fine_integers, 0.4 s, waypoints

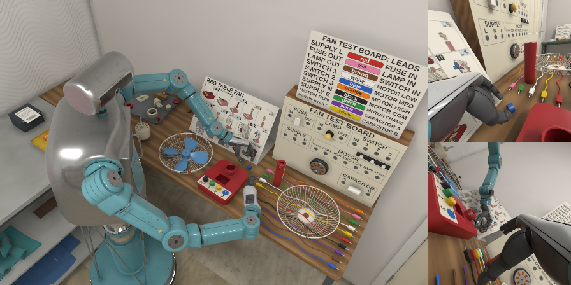R 594 -94 92, 40 59 -70, 1 76 65, 96, tips 15 -12 123, 21 106 124, 4 106 125. L 627 132 42, 23 -53 -81, -97 -18 -15, 18, tips 15 -24 124, 15 -70 125, 6 -43 74. Base. Camera 265 -932 1281, 13 69 -71, 99 -16 2
59431,-9423,9234,2173,25846,9431,9600,1507,-1207,12306,2120,10567,12424,406,10635,12532,62663,13219,4168,20856,-18167,7966,1781,1489,-2368,12428,1532,-6980,12522,595,-4319,7373,0,0,0

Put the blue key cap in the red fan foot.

59428,-9394,9240,2175,25847,9431,9600,1500,-1198,12309,2123,10560,12426,403,10630,12534,62586,13449,3462,21571,-15406,9125,1773,1502,-2327,12428,1519,-6962,12516,574,-4378,7371,-3,-1,0
